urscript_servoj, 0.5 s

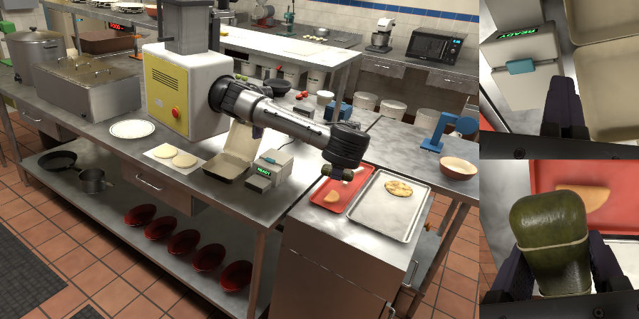R joints 61 91 -79 122 -99 74 -82, 343 -472 156, 0 0 -100, 91 40 0, 54. L joints 63 -7 -81 116 69 -112 107, 258 -129 198, 0 0 -100, 17 99 0, 0. Torso joints 469. Base. Camera -690 -963 822, 62 60 -51, 72 -69 7
servoj([1.0643, 1.5959, -1.3781, 2.1258, -1.7284, 1.2979, -1.4343]) # right
rq_move(109) # right
servoj([1.0931, -0.1216, -1.4208, 2.0175, 1.2088, -1.9478, 1.8639]) # left
rq_move(255) # left
set_torso([0.469])
set_base([0.000, 0.000, 0.0000])

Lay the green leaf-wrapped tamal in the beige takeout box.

servoj([1.0642, 1.5945, -1.3784, 2.1279, -1.7287, 1.2976, -1.4296]) # right
rq_move(119) # right
servoj([1.0927, -0.1186, -1.4211, 2.0213, 1.2098, -1.9491, 1.8650]) # left
rq_move(254) # left
set_base([-0.009, 0.048, -0.0185])
